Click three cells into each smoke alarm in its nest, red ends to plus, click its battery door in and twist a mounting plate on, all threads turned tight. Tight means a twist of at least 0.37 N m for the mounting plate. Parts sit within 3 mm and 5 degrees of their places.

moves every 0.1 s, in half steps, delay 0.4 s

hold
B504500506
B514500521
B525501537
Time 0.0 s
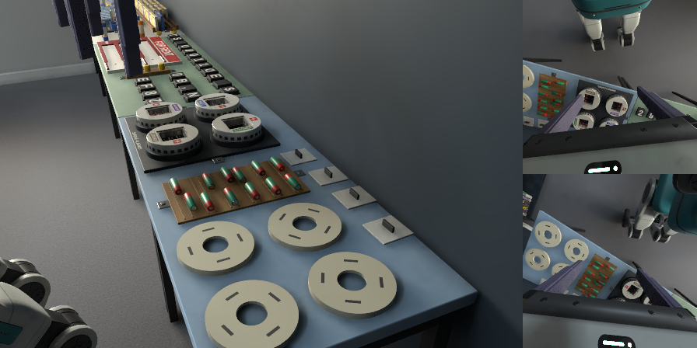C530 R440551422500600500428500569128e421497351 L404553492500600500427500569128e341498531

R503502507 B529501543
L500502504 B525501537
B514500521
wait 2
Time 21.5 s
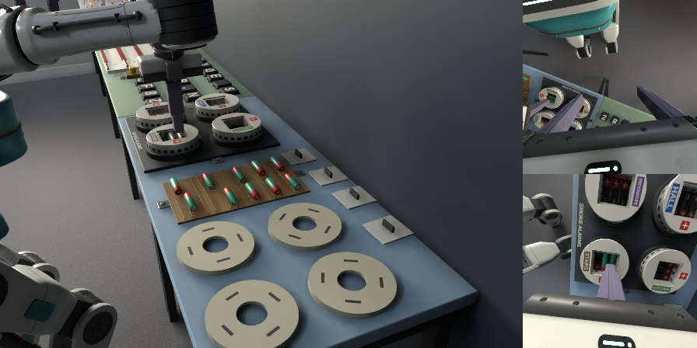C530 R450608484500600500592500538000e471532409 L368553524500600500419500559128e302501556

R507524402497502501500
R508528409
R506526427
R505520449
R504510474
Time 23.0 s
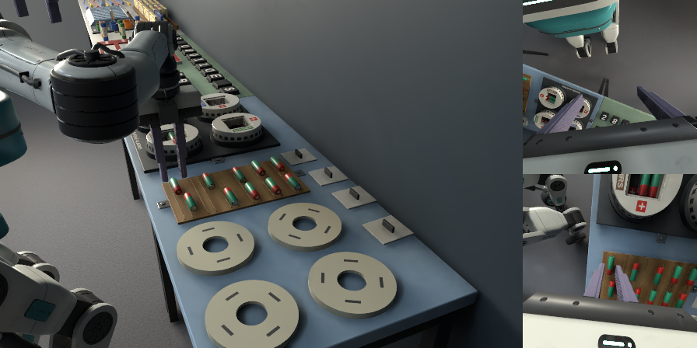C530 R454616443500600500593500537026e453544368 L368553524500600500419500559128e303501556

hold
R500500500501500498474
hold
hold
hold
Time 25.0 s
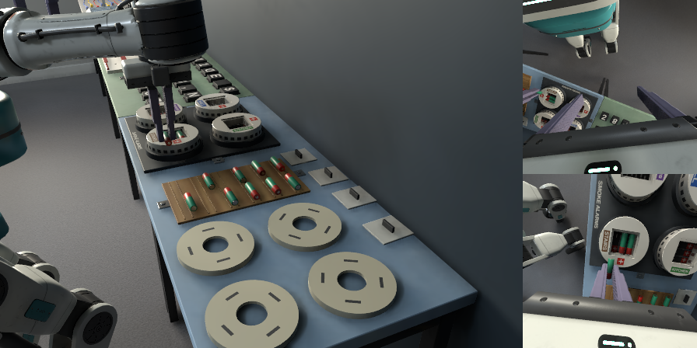C530 R444607477500600499592500538013e471532408 L368553524500600500419500559128e303501556

hold
hold
R501512498e500498500
R501524498e501500498
R500520500
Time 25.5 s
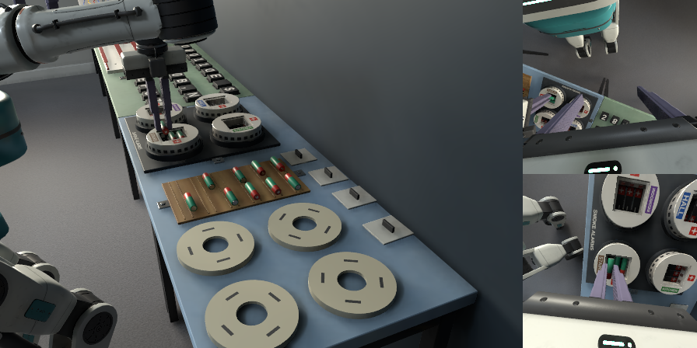C530 R441607486500600500592500538013e471530418 L368553523500600500419500559128e303501556

R500510500500500500510
R500504500500500500506
hold
hold
hold
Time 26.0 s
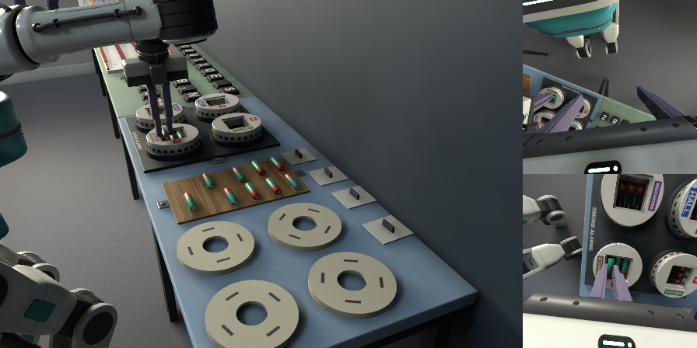C530 R442611486500600500592500538013e471531418 L368553524500600500419500559128e303501556

hold
hold
R503496502
R505494503500500500481
hold
hold
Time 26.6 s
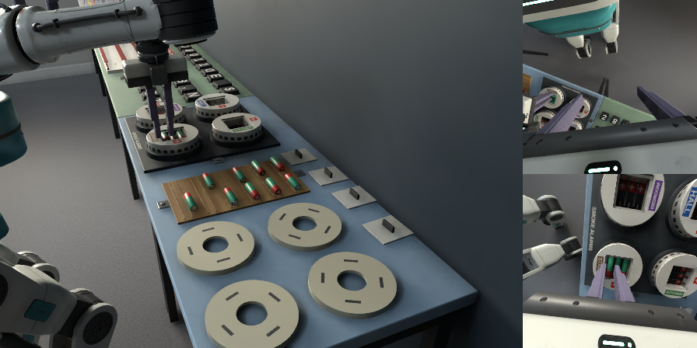C530 R442611486500600500592500538019e471531418 L368553524500600500419500559128e303501556

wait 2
R502506501
R500514500
R500516500
R499516502
R499516502
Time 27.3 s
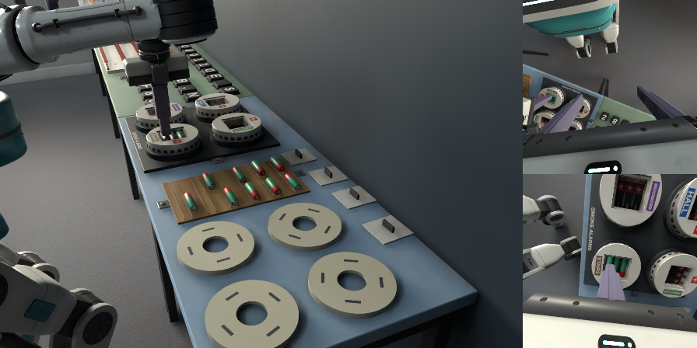C530 R442611486500600500592500538000e471531418 L368553524500600500419500559128e303501556

R499518502
R500516500
hold
hold
R500492500
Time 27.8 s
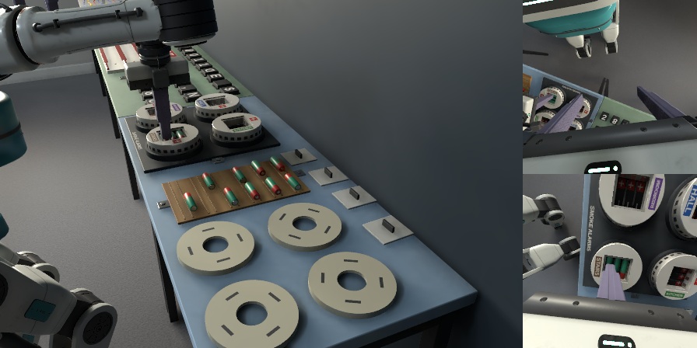C530 R442613486500600500592500538000e472532419 L368552523500600500419500559128e303501556

R506470494
R528466465
R550478432500500500526
R562492416
R564502412500500500500
R565508411
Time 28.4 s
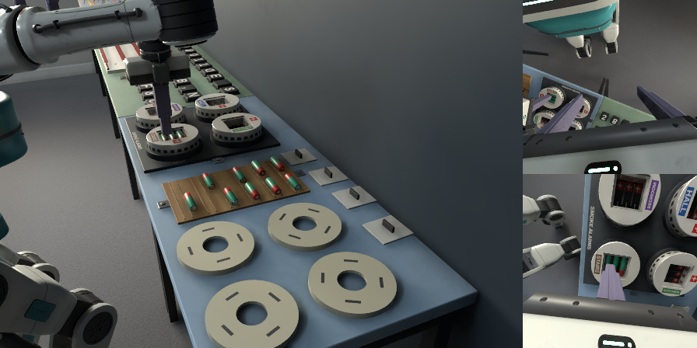C530 R445608483500600500592500538000e471531413 L368553524500600500419500559128e303501556

R567512412
R566516413
R564520412
R564520412
R564518417
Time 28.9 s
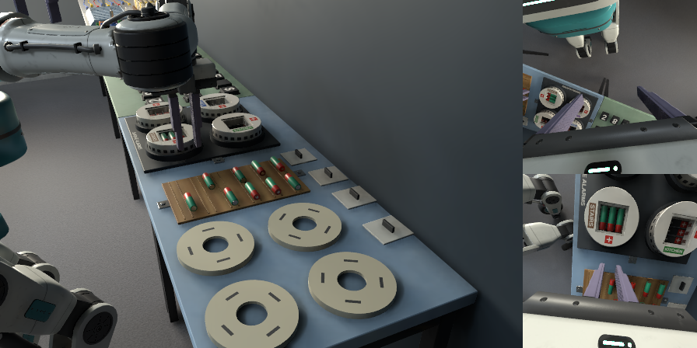C530 R463609459499600501592500538026e464539384 L368552523500600500419500559128e302501556

R553516431e464522460
R537512450
R521506473
hold
hold
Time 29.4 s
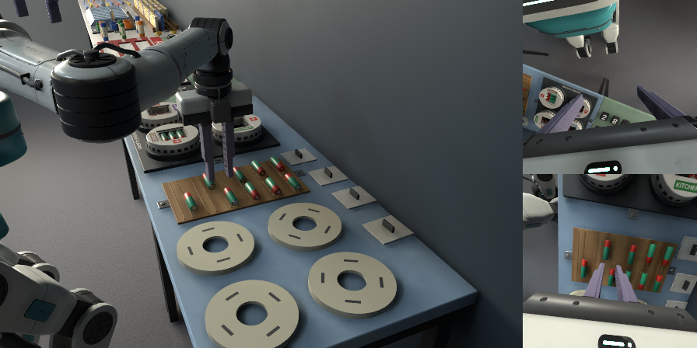C530 R480614436499600500592501538026e452546367 L368552523500600500419500559128e302501556

hold
hold
hold
R499502502
hold
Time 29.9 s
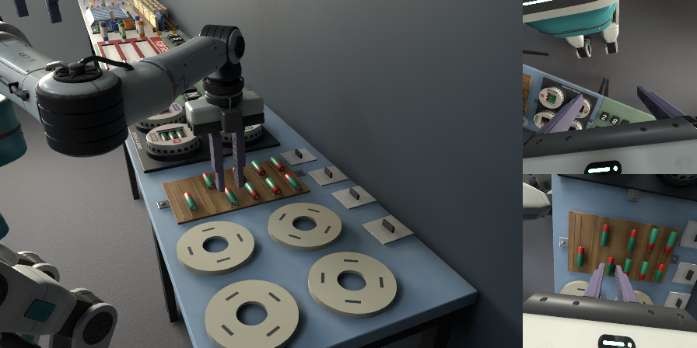C530 R482615433500600500592500538026e450547365 L368553524500600500419500559128e303501556

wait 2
R500518500
R501534498500502500500
R503528499
R500512500
hold
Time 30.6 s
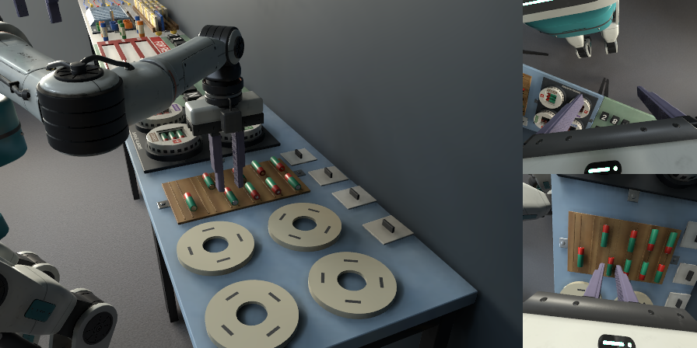C530 R482615433500600500592500538026e451546365 L368553524500600500419500559128e303501556

hold
R502500501500500500474
hold
hold
hold
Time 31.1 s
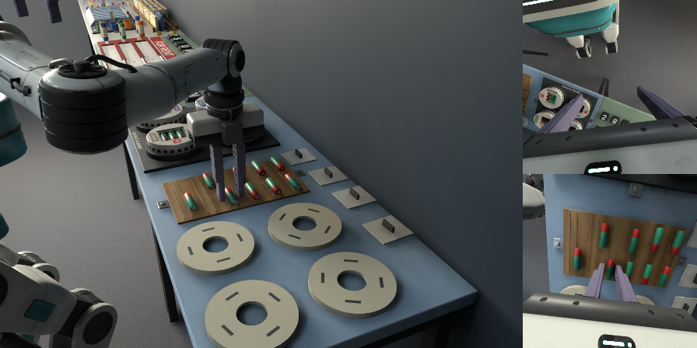C530 R482620433500600500593500537026e451546365 L368553524500600500419500559128e303501556

hold
hold
R499496502
R499478506500504500500
R500462516500510500500
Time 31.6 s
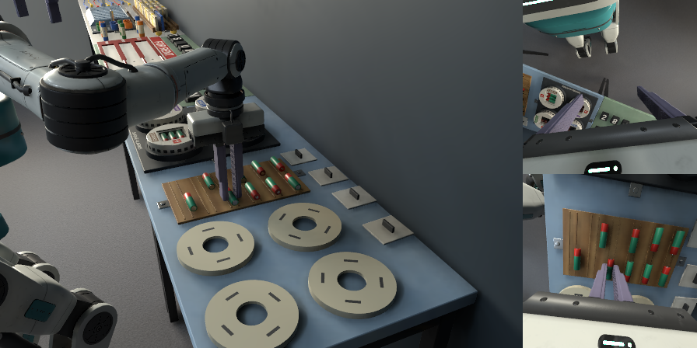C530 R482620433500600500593500537013e451546365 L368553524500600500419500559128e303501556

R500468535500522500500
R500482551500532500500
R500488558500536500500
R502490559501538498500
R500490558503538499500
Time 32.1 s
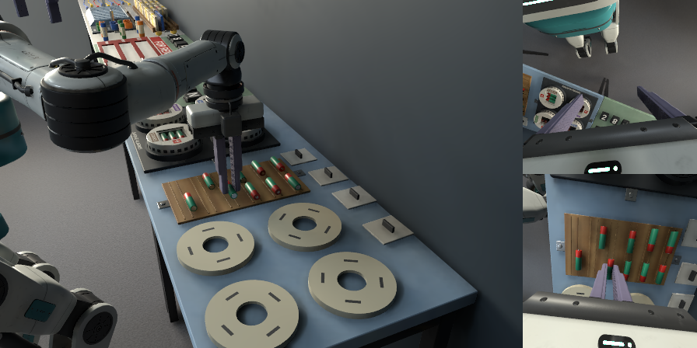C530 R482615436500600500595500532013e453545368 L368553523500600500419500559128e303501556

R500492558502536501500
R500492558500536500500
R499490560500538500500
R500490558501538498500e522480553
R500490558501536498500e519474553
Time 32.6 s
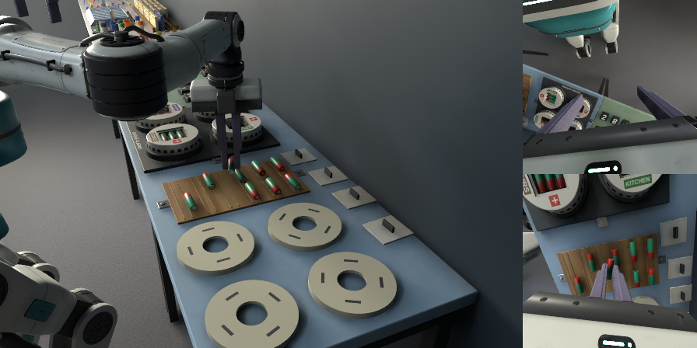C530 R482612452500600500600500497013e462540381 L368553524500600500419500559128e303501556

R500490558502536501500e518482552
R500490558502538501500e515486553
R498494557500538500500
R500494558501536498500
R500496558501536498500
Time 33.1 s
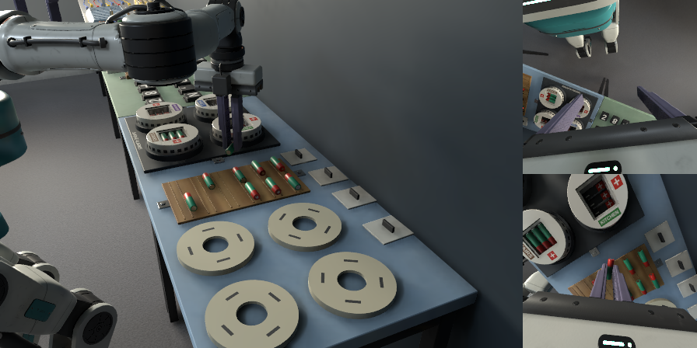C530 R482609468500600500593500463013e469535396 L368553524500600500419500559128e303500556

R501496557500536500500
R500498558500536500500
R500500558502538501500
R500500558503538499500
R499502556501536498500
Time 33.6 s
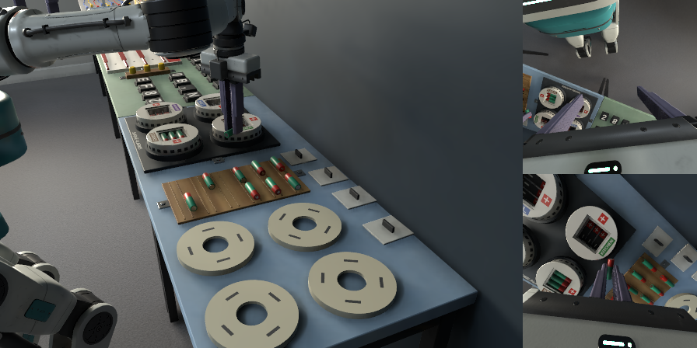C530 R482607484500600500574500432013e471532412 L368553524500600500419500559128e303501556

R500502547500528500500
R500500535500520500500
R500500516501512498500
R500500504
hold
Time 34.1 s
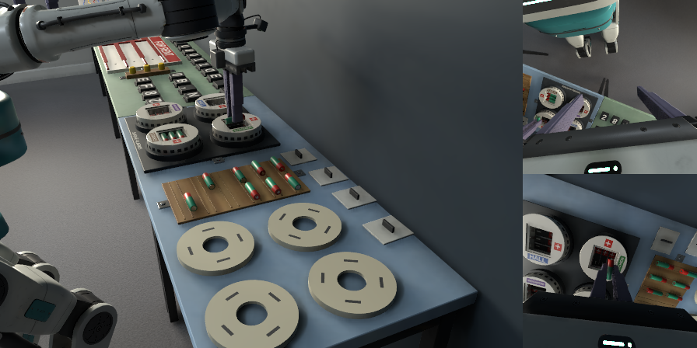C530 R482608500500600500546500411013e471531427 L368553524500600500419500559128e303501556

hold
R502518497499502502500
R503536495499504502500e501508503
R502530497
R501512498501500498510
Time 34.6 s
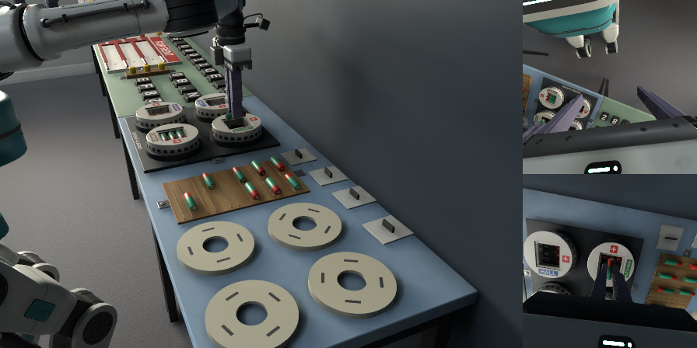C530 R482608503500600500539500408013e471531429 L368553524500600500419500559128e303501556

R500504500501500498506
hold
R500500500
R500498500
R500488500
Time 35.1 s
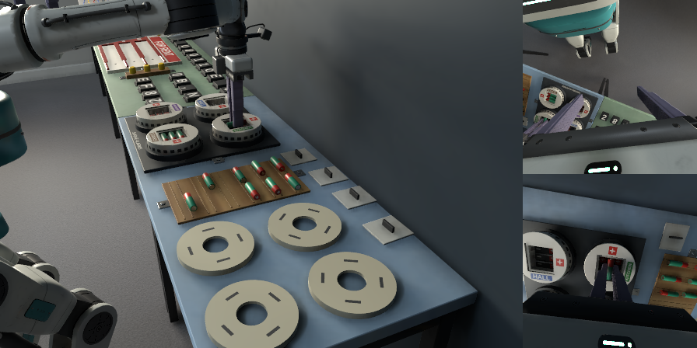C530 R482613503500600500538500407013e471532429 L368553524500600500419500559128e303501556

R500480500500500500481
R500486500
R500496500
hold
hold
